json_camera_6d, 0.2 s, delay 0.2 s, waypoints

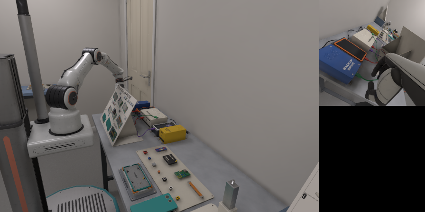R -282 -3 1563, -2 94 34, 40 32 -86, 8, tips 24 46 154, 25 88 157, 9 62 102, -14 58 92, -31 56 82. Base. Camera 590, 4 -94 -33
{"arm": {"position": [-0.282, -0.003, 1.563], "rotation": [0.915, -0.124, 0.385, 0.404, 0.322, -0.856], "gripper": 0.008, "thumb": [0.024, 0.046, 0.154], "index": [0.025, 0.088, 0.157], "middle": [0.009, 0.062, 0.102], "ring": [-0.014, 0.058, 0.092], "little": [-0.031, 0.056, 0.082]}, "base": [0.000, 0.000, 0.000]}

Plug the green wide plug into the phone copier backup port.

{"arm": {"position": [-0.247, 0.002, 1.526], "rotation": [0.963, -0.070, 0.261, 0.269, 0.327, -0.906], "gripper": 0.011, "thumb": [0.025, 0.044, 0.154], "index": [0.025, 0.089, 0.156], "middle": [0.009, 0.062, 0.106], "ring": [-0.014, 0.058, 0.094], "little": [-0.030, 0.056, 0.084]}, "base": [0.000, 0.000, 0.000]}
